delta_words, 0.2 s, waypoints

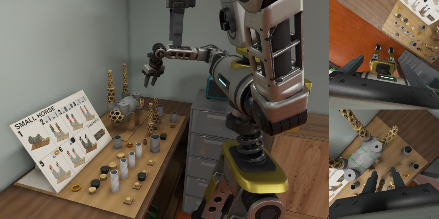R -72 374 1205, -25 92 30, 77 0 64, 38. L 29 66 621, 0 100 0, -5 0 100, 110. Base. Camera 648, 1 40 92, 100 -3 0

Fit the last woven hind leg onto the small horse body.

R right 28 down 24 near 12 tipaway 0 L right 0 tipaway 0 B500500500
